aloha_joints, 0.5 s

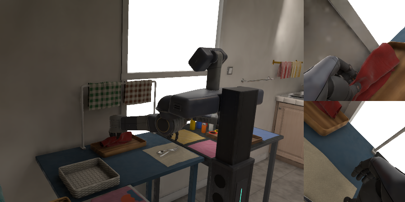R joints 60 62 -88 89 48 -55 22, 567 -255 52, 2 0 -100, 98 18 2, 48, tips 15 16 124, 21 78 126, 4 78 125, -13 78 121, -27 80 109. L joints 17 76 -102 44 52 -20 43, 763 98 65, 32 -9 -94, -91 24 -33, 0, tips 19 -44 122, 23 -60 126, 4 -56 125, -12 -55 121, -28 -53 109. Torso joints 565. Base. Camera -689 894 706, 78 -59 -22, -59 -80 4
[0.295, 1.330, -1.782, 0.771, 0.912, -0.345, 0.750, 0.00, 0.019, -0.044, 0.122, 0.023, -0.060, 0.126, 0.004, -0.056, 0.125, -0.012, -0.055, 0.121, -0.028, -0.053, 0.109, 1.045, 1.085, -1.544, 1.555, 0.846, -0.958, 0.388, 0.50, 0.015, 0.016, 0.124, 0.021, 0.078, 0.126, 0.004, 0.078, 0.125, -0.013, 0.078, 0.121, -0.027, 0.080, 0.109, 0.565, 0.000, 0.000, 0.000]

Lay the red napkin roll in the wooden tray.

[0.215, 1.299, -1.789, 0.599, 1.084, -0.257, 0.582, 0.00, 0.018, -0.064, 0.113, 0.020, -0.042, 0.119, 0.005, -0.050, 0.122, -0.012, -0.054, 0.120, -0.028, -0.054, 0.109, 1.046, 1.085, -1.544, 1.555, 0.846, -0.958, 0.388, 0.50, 0.015, 0.016, 0.124, 0.021, 0.078, 0.126, 0.004, 0.078, 0.125, -0.013, 0.079, 0.121, -0.027, 0.080, 0.109, 0.565, 0.000, 0.000, 0.000]
